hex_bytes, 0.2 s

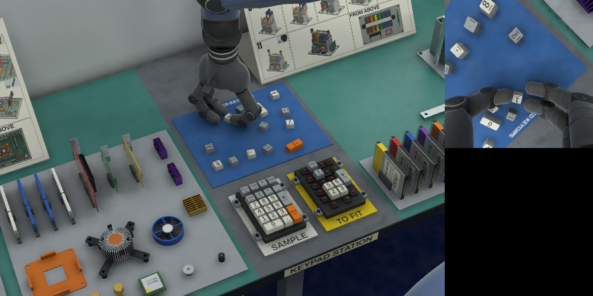R -29 1105 1164, 1 100 0, -87 0 49, 18, tips 0 -21 159, 15 20 161, -15 20 160. Camera 1964, -2 72 70, 100 3 0

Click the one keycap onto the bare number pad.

800800800800800800F108008457FF8007B28018007C27FF
